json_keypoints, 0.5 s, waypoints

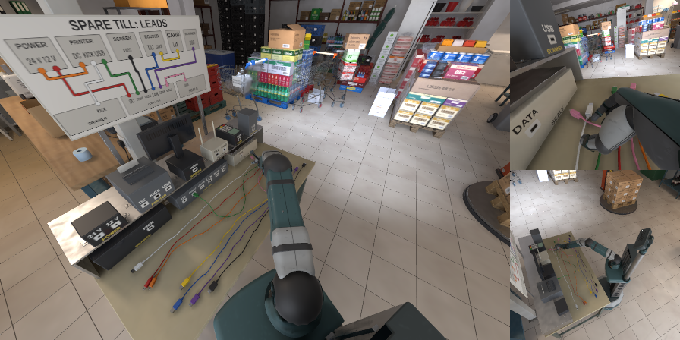R 806 -293 35, 69 29 -67, 33 -94 -8, 18, tips 15 24 124, 16 70 125, 6 44 74. Base. Head -28 42. Camera 14 134 766, 66 -35 -67, -47 -88 0
{"arm": {"points": [724.2, -328.2, 114.6, 800.2, -274.9, 36.1, 812.7, -311.0, 33.1], "thumb": [15.4, 23.5, 124.2], "index": [15.5, 69.9, 125.0], "middle": [6.3, 43.8, 74.1]}, "base": [0.0, 0.0, 0.000], "head": [-0.490, 0.734]}

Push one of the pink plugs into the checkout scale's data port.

{"arm": {"points": [724.7, -328.1, 98.7, 800.3, -274.5, 20.1, 812.8, -310.7, 16.9], "thumb": [15.2, 23.6, 124.2], "index": [15.5, 70.0, 125.0], "middle": [6.2, 44.1, 73.3]}, "base": [-0.1, 0.0, 0.000]}
